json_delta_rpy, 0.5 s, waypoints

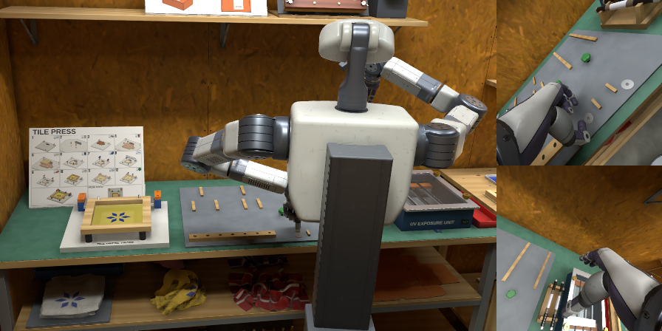R 612 -125 405, 0 0 -100, 100 0 0, 96, tips 15 -12 123, 21 106 124, 4 106 125, -13 107 122, -28 104 102. L 402 77 35, 0 0 -100, -100 6 0, 20, tips 17 -22 106, 17 -71 108, 6 -43 74, -10 -40 66, -22 -39 60. Base. Camera -1201 210 869, 93 3 -36, 4 -100 4

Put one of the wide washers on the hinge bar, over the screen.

{"right": {"position": {"x": -0.3, "y": 0.0, "z": 0.1}}, "left": {"position": {"x": -8.7, "y": -0.6, "z": -30.3}, "rotation": {"roll": -0.2, "pitch": 0.1, "yaw": 0.0}, "grip": 0.22, "thumb": {"thumb_x": 0.0, "thumb_y": 0.4, "thumb_z": 0.0}, "index": {"index_x": -0.3, "index_y": 0.0, "index_z": -0.1}, "middle": {"middle_x": 0.0, "middle_y": 0.0, "middle_z": 0.1}, "ring": {"ring_x": 0.0, "ring_y": 0.0, "ring_z": 0.1}, "little": {"little_x": 0.2, "little_y": 0.0, "little_z": 0.0}}, "base": {"forward": 0.0, "left": 0.1, "turn_left": 0.0}}
